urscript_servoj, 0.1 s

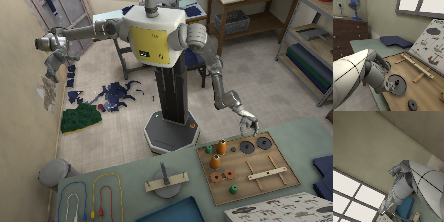R joints 26 79 -3 126 -104 22 -66, 532 -183 607, 23 97 8, 97 -22 -5, 104, tips 9 -10 133, 25 112 135, 7 113 135, -11 113 131. L joints -35 13 20 120 -19 -54 115, 270 629 81, 67 18 -72, 26 -97 0, 26, tips 14 -21 134, 16 -81 135, 7 -47 80, -11 -43 71. Torso joints 825. Base. Camera 965 495 1104, -54 -29 -79, -37 92 -9
servoj([0.4607, 1.3804, -0.0594, 2.1904, -1.8154, 0.3863, -1.1595]) # right
rq_move(0) # right
set_thumb([0.009, -0.010, 0.133]) # right
set_index([0.025, 0.112, 0.135]) # right
set_middle([0.007, 0.113, 0.135]) # right
set_ring([-0.011, 0.113, 0.131]) # right
servoj([-0.6191, 0.2229, 0.3421, 2.0935, -0.3392, -0.9364, 2.0053]) # left
rq_move(190) # left
set_thumb([0.014, -0.021, 0.134]) # left
set_index([0.016, -0.081, 0.135]) # left
set_middle([0.007, -0.047, 0.080]) # left
set_ring([-0.011, -0.043, 0.071]) # left
set_torso([0.825])
set_base([0.000, 0.000, 0.0000])

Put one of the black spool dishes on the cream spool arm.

servoj([-0.6181, 0.2190, 0.3387, 2.0834, -0.3473, -0.9300, 2.0109]) # left
set_thumb([0.014, -0.022, 0.134]) # left
set_index([0.016, -0.080, 0.136]) # left
set_ring([-0.011, -0.043, 0.072]) # left
set_base([0.000, 0.000, -0.0004])
